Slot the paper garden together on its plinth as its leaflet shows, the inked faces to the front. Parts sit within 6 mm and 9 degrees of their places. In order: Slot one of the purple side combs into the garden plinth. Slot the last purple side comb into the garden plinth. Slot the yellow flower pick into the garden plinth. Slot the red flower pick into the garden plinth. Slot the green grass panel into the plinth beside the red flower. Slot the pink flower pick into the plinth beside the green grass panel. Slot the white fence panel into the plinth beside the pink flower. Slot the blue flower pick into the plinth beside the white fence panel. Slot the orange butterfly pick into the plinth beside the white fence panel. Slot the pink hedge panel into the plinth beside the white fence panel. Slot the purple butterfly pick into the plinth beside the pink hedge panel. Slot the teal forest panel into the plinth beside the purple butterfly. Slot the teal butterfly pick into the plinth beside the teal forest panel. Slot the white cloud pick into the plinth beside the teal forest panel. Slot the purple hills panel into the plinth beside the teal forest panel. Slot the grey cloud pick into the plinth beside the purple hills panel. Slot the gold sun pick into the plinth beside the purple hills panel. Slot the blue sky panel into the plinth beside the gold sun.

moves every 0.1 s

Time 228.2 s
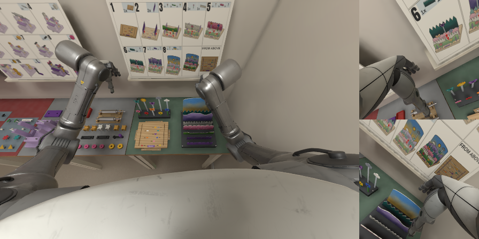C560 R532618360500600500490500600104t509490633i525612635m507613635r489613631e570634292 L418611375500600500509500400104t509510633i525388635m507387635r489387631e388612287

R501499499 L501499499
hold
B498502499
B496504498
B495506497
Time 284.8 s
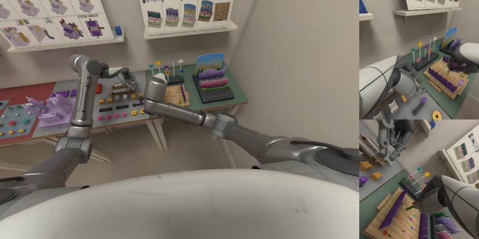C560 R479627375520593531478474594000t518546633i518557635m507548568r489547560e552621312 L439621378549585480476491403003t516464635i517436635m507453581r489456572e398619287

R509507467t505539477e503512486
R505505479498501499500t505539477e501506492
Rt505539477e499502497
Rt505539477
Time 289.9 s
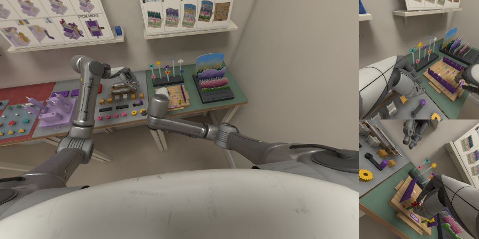C560 R482638364522594527478478595004t516536634i517566636m507547575r489544570e555627304 L442622378550585482477492403003t516464635i517436635m507453581r489456572e399620287

R517472501498496504500m500500505e516494509 L539505504503493499500
R530470504496492506500m500500502 L548507505504491499500
R539470508495489508500m500501502 L553508505505490499500
R543472514495487509500 L553507505506490498500
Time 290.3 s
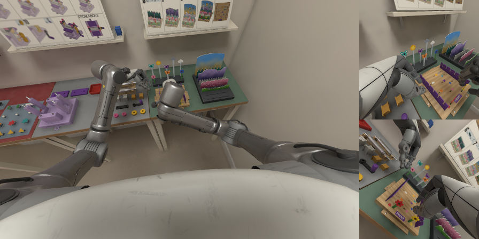C560 R492626366512596524470480593003t516536634i517565636m507547579r489544571e566625306 L461625381553584492489498401003t516464635i517436635m507453581r489456572e412627286

R543476521495486510500m500500501e552488504 L552507505505491498500e536513496
R542480528495486510500 L553507506505491498500e522506500
R540483533495487509500 L553507506505490498500e510500503
R538485536495488509500 L552507506505490498500e507498507
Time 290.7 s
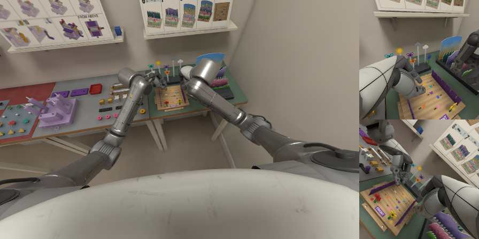C560 R509617377494598517453482587003t516536634i517565636m507547580r489544571e587619308 L483628384556583505503505400003t516464635i517436635m507453581r489456572e422630286

R538486537495488510500 L551506505506490498500e510496510
R538487537495487510500 L551505505506490498500e514495513
R538487538495487510500 L552504506505491498500e518492517
R536487538495488510500 L552504506505491498500e521490519
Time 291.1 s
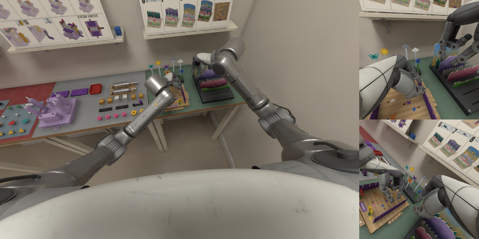C560 R524612393478597507440481577003t516536634i517565636m507547580r489544571e602608311 L505631388556581519517512402003t516464635i517436635m507453581r489456572e428627291

R534488536496489509500 L552504505505490497500e523488521
R529489530497491508500 L549506505505491497500e528489518
R521491522497493506500 L544511505504494498500e535495509
R513494513498496504500 L535514504503496499500e535498502
